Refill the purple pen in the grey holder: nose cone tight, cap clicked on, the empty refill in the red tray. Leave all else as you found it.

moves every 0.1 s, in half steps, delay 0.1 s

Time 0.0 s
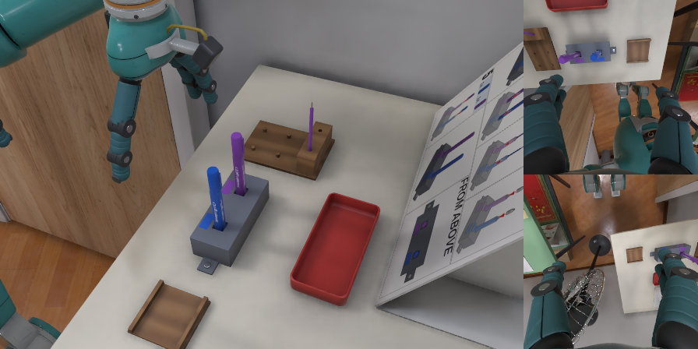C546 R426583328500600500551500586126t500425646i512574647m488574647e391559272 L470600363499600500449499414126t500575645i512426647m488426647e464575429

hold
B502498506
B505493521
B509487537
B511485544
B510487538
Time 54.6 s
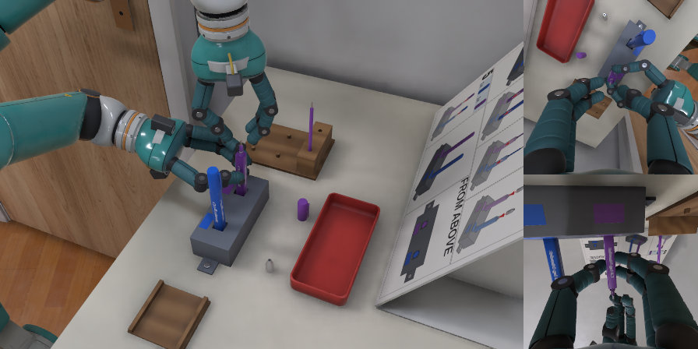C546 R488640385593525474527500596007t500487645i512512646m488512646e410589339 L489623385504600493400504491017t500518645i512483647m488483646e447574452

L503524499
L502510501
hold
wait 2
Lt500496500i500505500m500505500
L504500500
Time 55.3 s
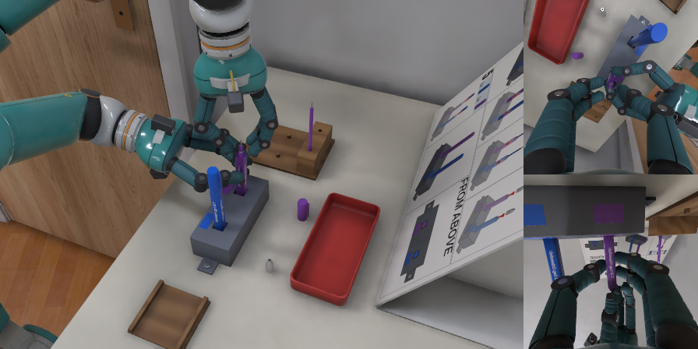C546 R488640385593525474527500596007t500487645i512512646m488512646e410589339 L489628385504600493400504491017t500518645i512483647m488483646e447576453

Lt500496500i500505500
Lt500496500i500506500m500505500
Rt500516493 L502502501t500496500i500505500m500505500
Lt500496500i500506500m500505500e498494499
Lt500496500i500506500m500505500
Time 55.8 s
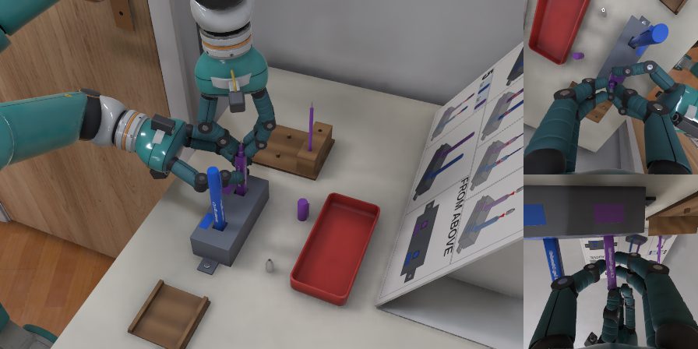C546 R488640385593525474527500596007t500487645i512512646m488512646e410589339 L490628385504600493400504491004t500511645i512491647m488491647e447575453

Lt500499500i500501500m500501500
Lt500497498i500502498m500502498
Lt500496497i500503497m500502498
Lt500494498i500505498m500504499
hold
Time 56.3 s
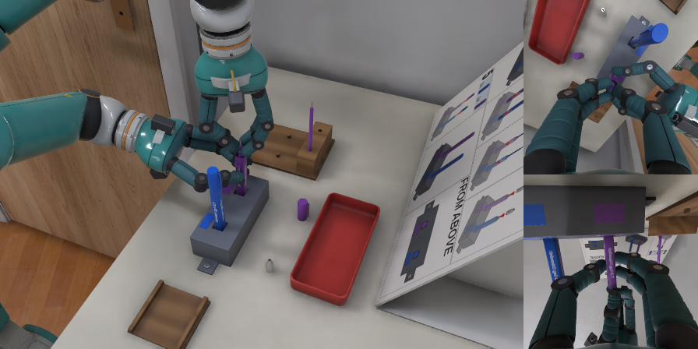C546 R488640385593525474527500596007t500487645i512512646m488512646e410589339 L490627385504600493400504491000t500510645i512493646m488495645e447575453

Lt500494499
Lt500496499
Lt500495498m500501499
Lt500494497i500505498
Lt500493497i500506498m500502499
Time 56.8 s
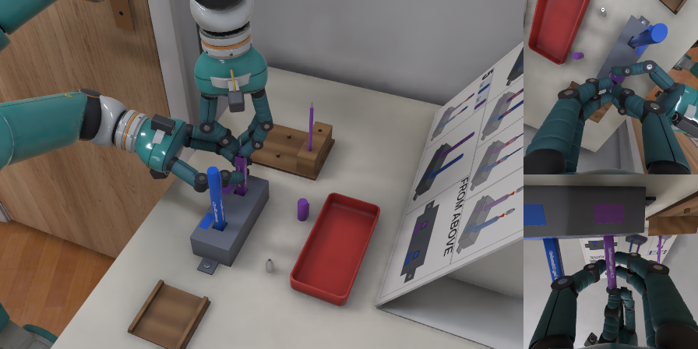C546 R488640385593525474527500596007t500487645i512512646m488512646e410589339 L489627385504600493400504491000t500509645i512494646m488497645e447575453

Li500506497m500502499
hold
L502496501
L504486502
L504466502t500495498i500506498
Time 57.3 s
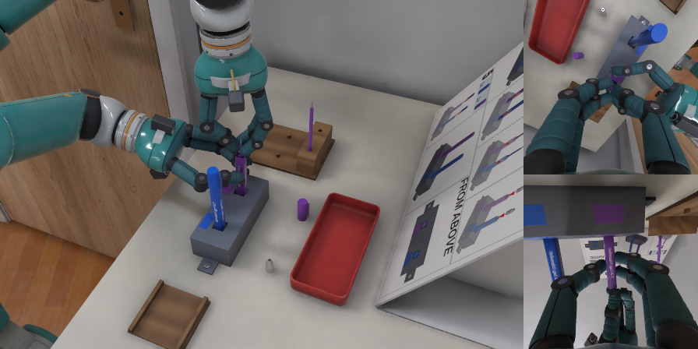C546 R488640385593525474527500596007t500487645i512512646m488512646e410589339 L489627385504600493400504491000t500508645i512494646m488498645e447575452

L504442502t500497499i500504499m500499500
L504422502t500498499i500503499m500499501
L504410502
L506404501e503468475
L512402497e504464467
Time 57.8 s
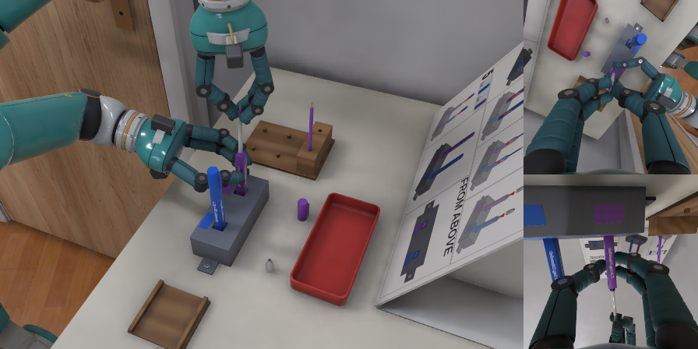C546 R488640385593525474527500596007t500487645i512512646m488512646e410589339 L490607386505600493400504491000t500508645i512493647m488496646e447569449

L531424486
L563462469505500498500i500504498
L584492457514500493500t500496498i500505498m500501499
L587510450526498488500
L584522446536498484500t500495498i500506498m500502499
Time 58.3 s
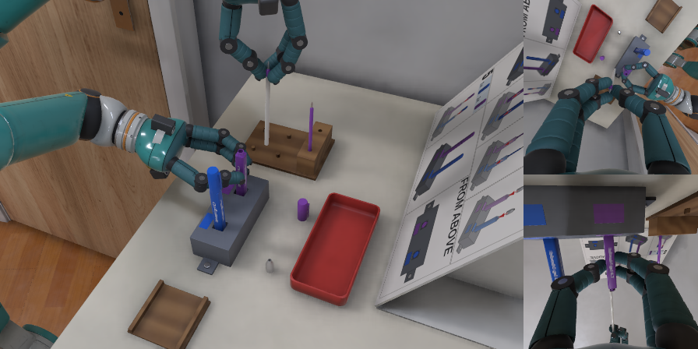C546 R488640385593525474527500596007t500487645i512512646m488512646e410589339 L504594379507600500401507491000t500508645i512494647m488497645e455564427

L578538446544498481500t500494498i500507497m500502499
L568556448548498478500m500503499
L557574449550498477500
L546584453548498478500t500494497i500508497e506534397
L538590456542500480500m500503499
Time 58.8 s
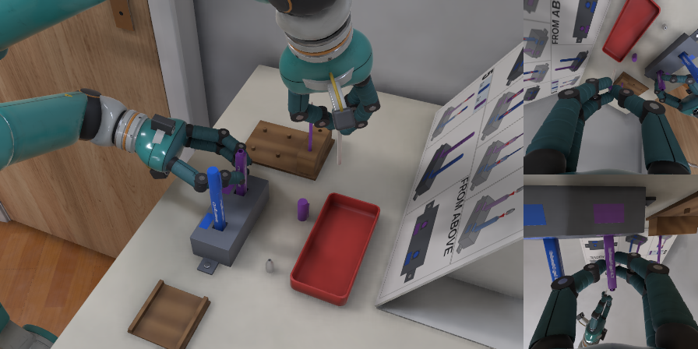C546 R488640385593525474527500596007t500487645i512512646m488512646e410589339 L522608365523589540404527497000t500507645i512494647m488498645e459569395

L529588467532500484500
L517578482518500491500
L510554493506500496500t500495498i500507497m500501499
L505526498503500499500t500497499i500505498m500499500
Lt500498499
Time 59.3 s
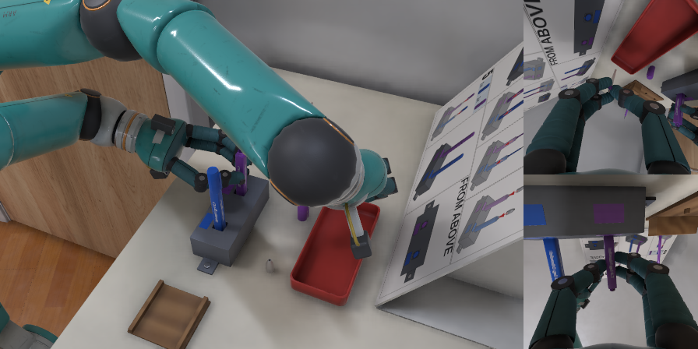C546 R488640385593525474527500596007t500487645i512512646m488512646e410589339 L527626360531576557407536502000t500507645i512494647m488498645e460579384

hold
Lt500498499
L501510498i500504498
L498526495
L499536493
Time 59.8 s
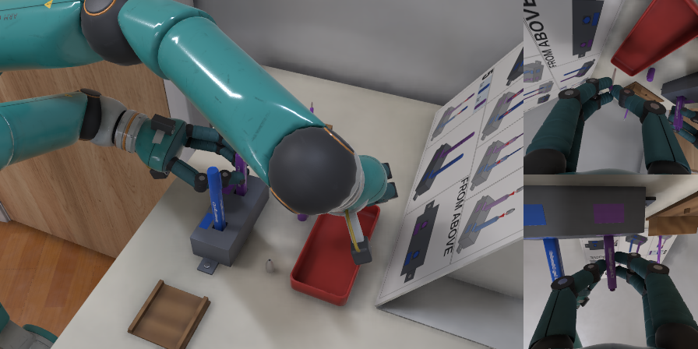C546 R488640385593525474527500596007t500487645i512512646m488512646e410589339 L527628359531576557407536502000t500508645i512494647m488497645e461580384

L499534493
L495530491
L491526487
L488524483
L486526483
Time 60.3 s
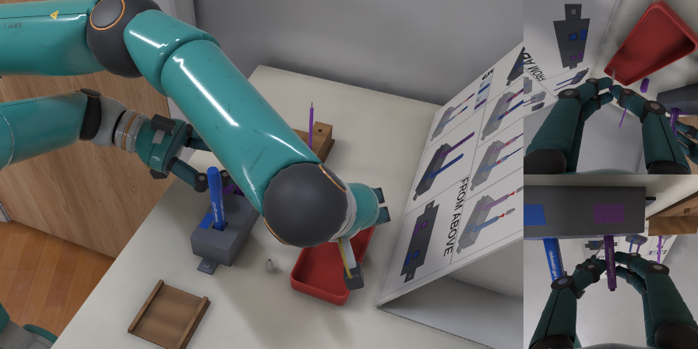C546 R488640385593525474527500596007t500487645i512512646m488512646e410589339 L525635357531576557407536503000t500508645i512494647m488497645e461582383

L486528483
L488528483
L489528486
L490530489
L489532490
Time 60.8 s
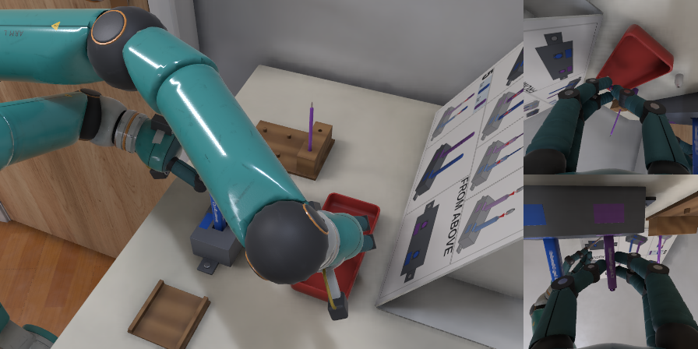C546 R488640385593525474527500596007t500487645i512512646m488512646e410589339 L520643352531576557407536503000t500508645i512494647m488497645e461586380

L489534490
L492534494
L494534495
Rt500515493i500490496 L495526497
L498512499
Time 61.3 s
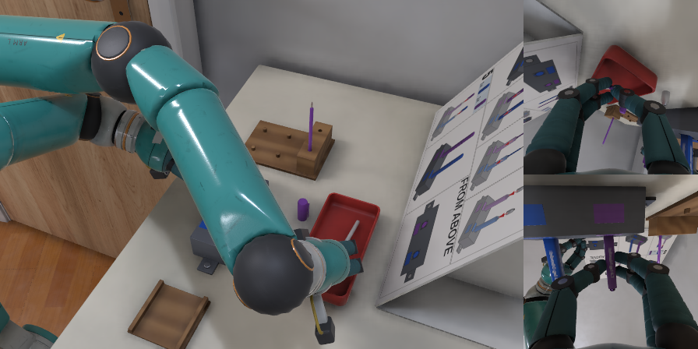C546 R488640385593525474527500596007t500487645i512512646m488512646e410589339 L517652350531576557407536502000t500508645i512494647m488497645e461590379

hold
hold
Lt500499499i500502499
Lt500501500i500501500
Lt500502500i500498500m500498500
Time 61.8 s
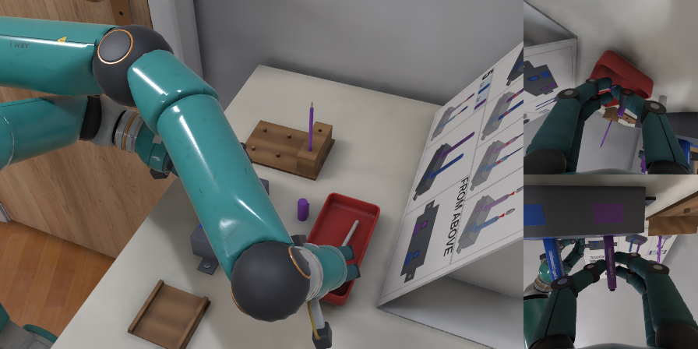C546 R488640385593525474527500596007t500487645i512512646m488511646e410589339 L517652350531576557407536502000t500509645i512494647m488497645e461590379

Lt500503500i500497500m500497500
Lt500504500i500496500m500495500
Lt500508500i500491500m500490501
Li500491500m500489501
Lm500490501
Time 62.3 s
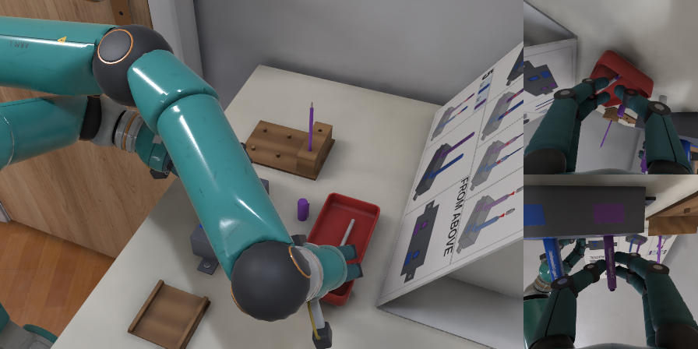C546 R488640385593525474527500596007t500487645i512512646m488511646e410589339 L517652350531576557407536502012t500516645i512486647m488489646e462590379

hold
Lt500501500
L500494500
L500478500
L502456501497498501500
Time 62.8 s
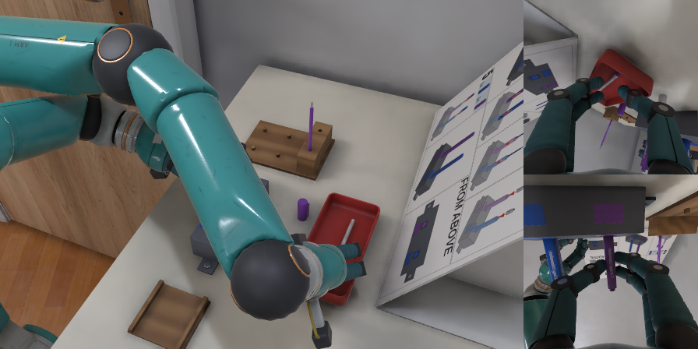C546 R488640385593525474527500596007t500487645i512512646m488511646e410589339 L517650350531576557407536502019t500519645i512482647m488483646e461589380

L503434503492494503500
L501420516485490504500
L499412535477484507500
L496420560472478509500
L496438580467476509500
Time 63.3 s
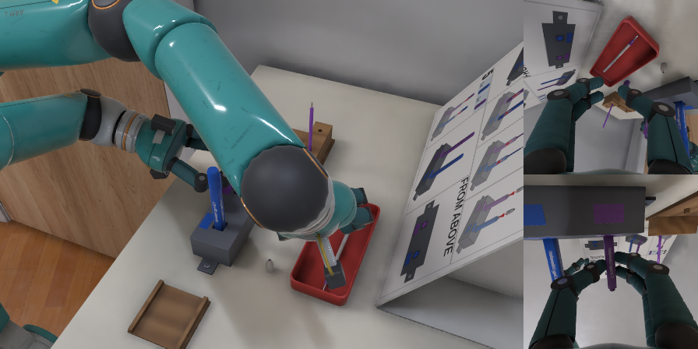C546 R488640385593525474527500596007t500487645i512512646m488511646e410589339 L517629357521586546406531486019t500519645i512482647m488483646e462577392

L498458596464474507500
L496472604460472506500
L494478608461472504500
L493482605463474503500
L493482605465476499500
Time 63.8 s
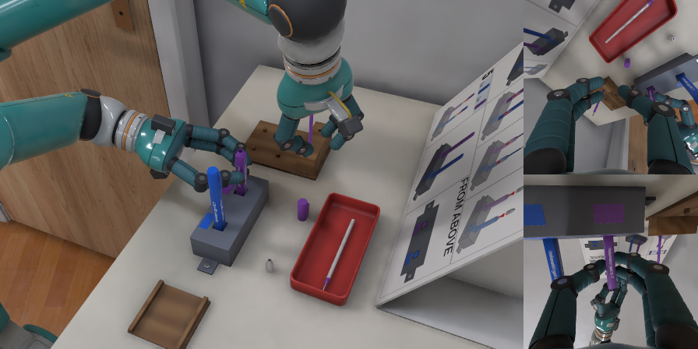C546 R488640385593525474527500596007t500487645i512512646m488511646e410589339 L515621381510598520411518457019t500519645i512482647m488483646e460573421

L493482605470480499500
L493492591478484499500
L497512569487490500500
L499520539493496501500
hold
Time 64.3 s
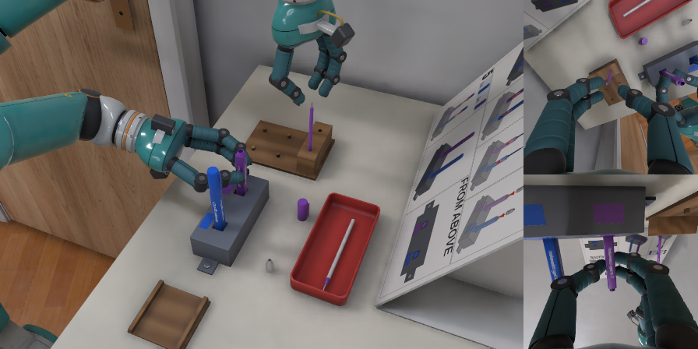C546 R488640385593525474527500596007t500487645i512512646m488511646e410589339 L514620404509600500419507441019t500519645i512482647m488483646e450576449

L501504503
hold
hold
L505518504t500499500i500501500
L507534508t500496499i500504499m500503500
L506534507t500499500i500501500m500500501e495500506
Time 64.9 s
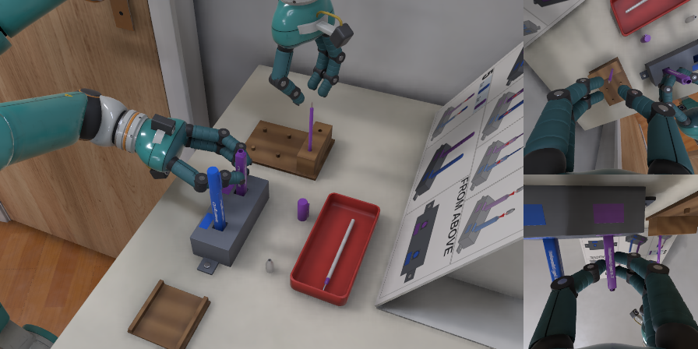C546 R488640385593525474527500596007t500487645i512512646m488511646e410589339 L514623405509600500419507441019t500518645i512483647m488483646e449577450

L503528503t500497499i500503499m500503499e495500506
L502522501t500501500i500501500m500501500
L502520501t500497499i500503499m500503499
Lt500501500i500500501m500500501
Lt500497499i500502499m500502499
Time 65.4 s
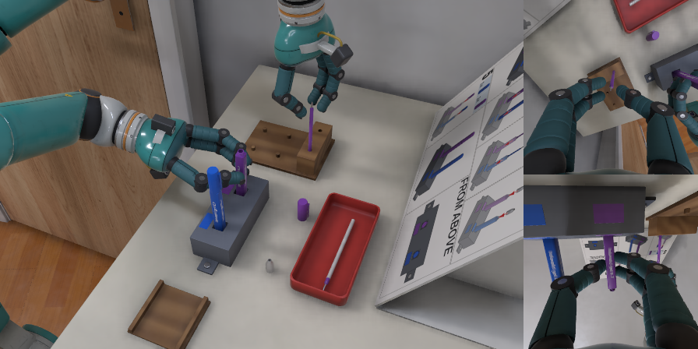C546 R488640385593525474527500596007t500487645i512512646m488511646e410589339 L514629406509600500419507441013t500516644i512486646m488485646e449578451

L502502501t500494499i500504499m500504499
Lt500500501i500499500m500500501
Lt500501500i500501500m500501500
L501500498t500499502i500502501m500503501
hold
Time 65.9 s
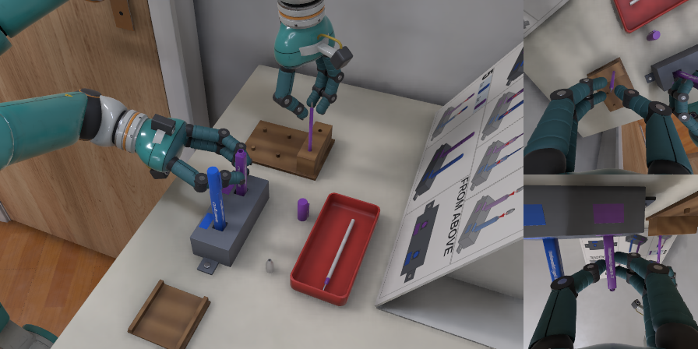C546 R488640385593525474527500596007t500487645i512512646m488511646e410589339 L514629406509600500419507441010t500514644i512487646m488487646e449578451

Li500503501m500504501
Lt500495500i500504500m500505500
Lt500495500i500505500m500505500
Lt500495500i500505500m500505500
Lt500499499i500501499m500501499
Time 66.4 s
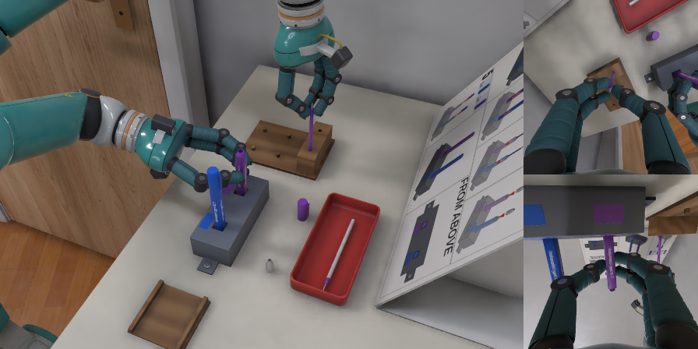C546 R488640385593525474527500596007t500487645i512512646m488511646e410589339 L514629406509600500419507441000t500508646i512492647m488494647e449578451

Lt500496497i500503498m500502498
Lt500493496i500505497m500504497
Li500506497m500505498
hold
Li500507497
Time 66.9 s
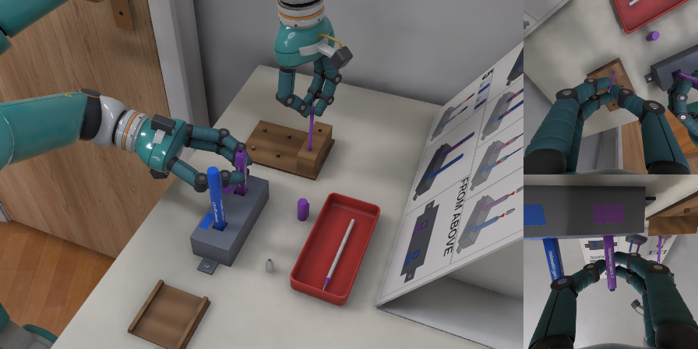C546 R488640385593525474527500596007t500487645i512512646m488511646e410589339 L514629406509600500419507441000t500506644i512492646m488497645e449578451

hold
hold
L502492501
L502480501
L500458500
L500436500
